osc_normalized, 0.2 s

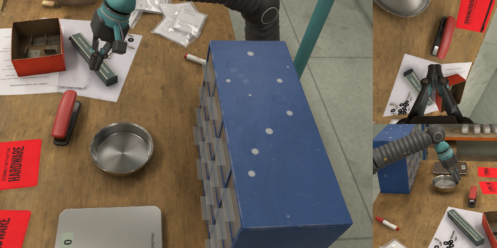R 265 -542 158, 13 -40 -91, 24 -87 42, 0. Camera 935 -414 770, -61 10 -78, 7 99 7

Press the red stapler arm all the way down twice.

[0.008, -0.117, -0.070, -0.188, -0.047, 0.021, 1.00]
